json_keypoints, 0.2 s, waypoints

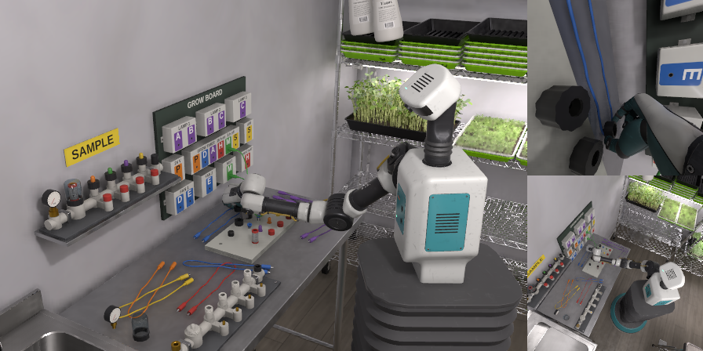R 529 -624 19, -18 -64 -74, 96 -27 0, 15, tips 16 25 124, 16 67 125, 6 44 70, -10 40 62, -21 39 55. Base. Camera 411 1253 975, 1 -92 -40, -100 -1 0
{"arm": {"points": [551.3, -546.9, 108.3, 512.3, -619.5, 19.2, 546.5, -629.0, 19.1], "thumb": [15.5, 24.9, 123.9], "index": [15.6, 67.0, 125.3], "middle": [6.5, 43.7, 69.6], "ring": [-9.6, 39.6, 61.5], "little": [-20.5, 39.2, 55.2]}, "base": [0.0, 0.0, 0.000]}

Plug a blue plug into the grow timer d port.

{"arm": {"points": [551.4, -546.5, 108.7, 519.6, -621.0, 19.6, 539.3, -626.5, 19.5], "thumb": [16.3, 33.2, 122.1], "index": [16.5, 59.1, 123.3], "middle": [6.5, 43.7, 66.6], "ring": [-9.6, 39.6, 58.6], "little": [-20.3, 39.1, 54.0]}, "base": [0.1, -0.1, 0.000]}
